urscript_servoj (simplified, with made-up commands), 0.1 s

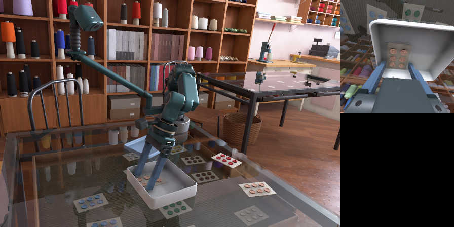R joints 24 64 51 -21 57 -108, 360 -281 19, 2 -35 -94, 100 8 0, 64. Camera 936 -536 426, -83 46 -32, 46 88 8
servoj([0.4221, 1.1192, 0.8840, -0.3734, 0.9987, -1.8930])
rq_move(51)

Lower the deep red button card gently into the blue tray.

servoj([0.4212, 1.0797, 0.8913, -0.3562, 1.0228, -1.8986])
